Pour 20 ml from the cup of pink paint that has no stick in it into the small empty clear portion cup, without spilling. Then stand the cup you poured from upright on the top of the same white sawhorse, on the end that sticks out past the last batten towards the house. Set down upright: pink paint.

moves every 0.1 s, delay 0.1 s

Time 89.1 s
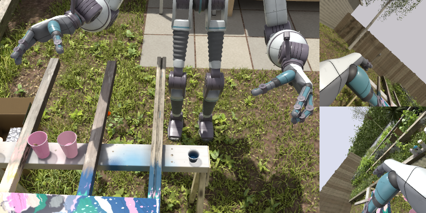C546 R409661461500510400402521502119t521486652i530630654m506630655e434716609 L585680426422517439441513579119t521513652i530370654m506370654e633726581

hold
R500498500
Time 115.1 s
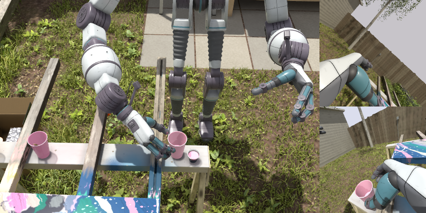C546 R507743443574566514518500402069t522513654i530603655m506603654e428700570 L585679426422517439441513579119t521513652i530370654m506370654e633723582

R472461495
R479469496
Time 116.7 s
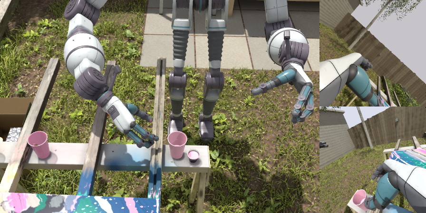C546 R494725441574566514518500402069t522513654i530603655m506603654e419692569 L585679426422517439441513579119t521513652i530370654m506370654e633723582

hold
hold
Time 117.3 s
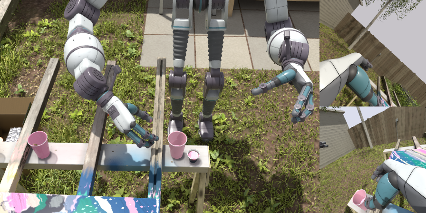C546 R494725441574566514518500402069t522513654i530603655m506603654e419692569 L585679426422517439441513579119t521513652i530370654m506370654e633723582

hold
hold
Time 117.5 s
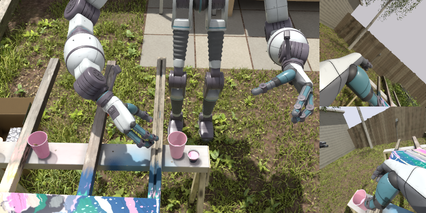C546 R494725441574566514518500402069t522513654i530603655m506603654e419692569 L585679426422517439441513579119t521513652i530370654m506370654e633723582

hold
hold
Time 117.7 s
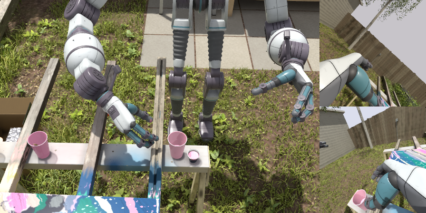C546 R494725441574566514518500402069t522513654i530603655m506603654e419692569 L585679426422517439441513579119t521513652i530370654m506370654e633723582

hold
hold
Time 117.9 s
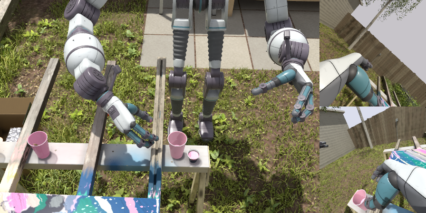C546 R494725441574566514518500402069t522513654i530603655m506603654e419692569 L585679426422517439441513579119t521513652i530370654m506370654e633723582

hold
hold
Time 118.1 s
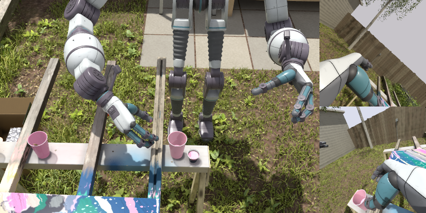C546 R494725441574566514518500402069t522513654i530603655m506603654e419692569 L585679426422517439441513579119t521513652i530370654m506370654e633723582

hold
hold
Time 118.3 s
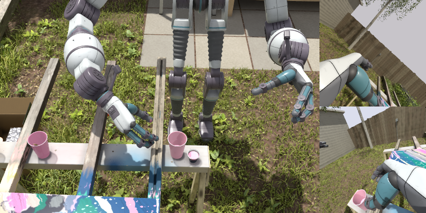C546 R494725441574566514518500402069t522513654i530603655m506603654e419692569 L585679426422517439441513579119t521513652i530370654m506370654e633723582

hold
hold
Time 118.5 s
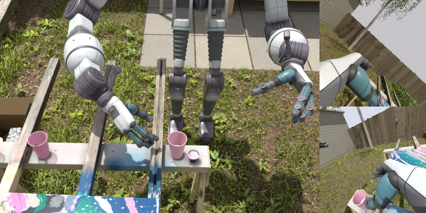C546 R494725441574566514518500402069t522513654i530603655m506603654e419692569 L585679426422517439441513579119t521513652i530370654m506370654e633723582

hold
hold
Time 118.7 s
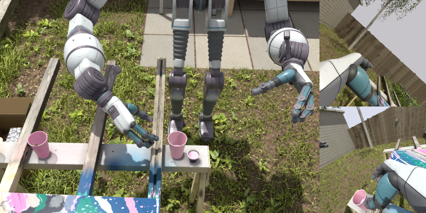C546 R494725441574566514518500402069t522513654i530603655m506603654e419692569 L585679426422517439441513579119t521513652i530370654m506370654e633723582

hold
hold
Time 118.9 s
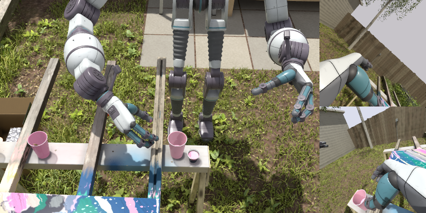C546 R494725441574566514518500402069t522513654i530603655m506603654e419692569 L585679426422517439441513579119t521513652i530370654m506370654e633723582

hold
hold
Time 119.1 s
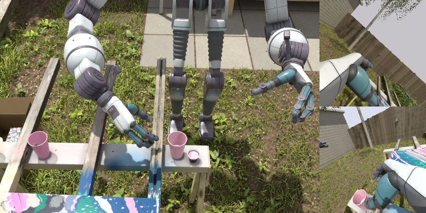C546 R494725441574566514518500402069t522513654i530603655m506603654e419692569 L585679426422517439441513579119t521513652i530370654m506370654e633723582

done
